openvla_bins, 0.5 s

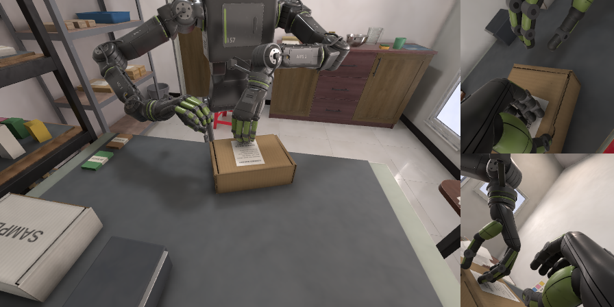R -70 -82 573, 78 62 4, 48 -56 -68, 28, tips 15 25 124, 21 68 125, 3 68 125, -13 68 121, -28 71 110. L 40 -60 629, 4 74 67, 52 -59 62, 25, tips 16 -27 124, 20 -66 126, 4 -68 126, -12 -67 122, -27 -69 109. Base. Camera 437, -1 -79 -61

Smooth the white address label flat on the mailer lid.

128 129 128 128 128 128 74 128 128 128 128 128 128 128 128 128 128 128 128 128 128 128 135 111 111 122 123 129 74 128 128 128 128 128 128 128 129 128 128 128 128 128 128 128 128 128 128
